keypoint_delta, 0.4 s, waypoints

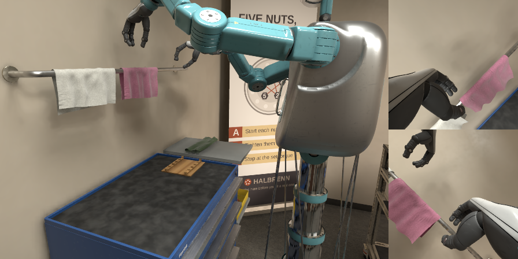R -59 -15 1190, -65 74 19, -71 -68 21, 36, tips 15 21 124, 21 73 125, 4 72 125. L -210 -81 988, -11 99 6, 87 13 -47, 36, tips 15 -21 124, 21 -72 125, 4 -72 125. Base. Camera 1439, 0 24 97, 100 1 0

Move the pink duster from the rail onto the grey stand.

R411494485501499508498491515t500500500i500500500m500499500 L441546530512498492512504493t500500500 B500500500
